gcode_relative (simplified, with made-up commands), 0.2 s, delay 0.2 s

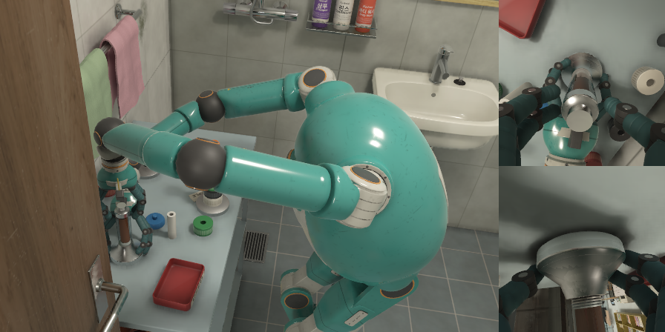R 585 66 781, -2 71 -70, -99 6 9, 73, tips 0 -48 145, 12 48 147, -12 36 146. L 585 65 909, 0 -1 -100, 98 20 -1, 46, tips 0 33 145, 12 -31 146, -12 -31 146. Base. Camera 361 991 1766, -7 -79 -60, -100 4 6

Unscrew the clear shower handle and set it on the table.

T1 G91 G1 X0.0 Y0.0 Z0.0 A0.0 B0.0 C0.0 S58.1
T2 G91 G1 X-0.1 Y-0.1 Z0.4 A-0.1 B0.0 C-23.4 S46.6
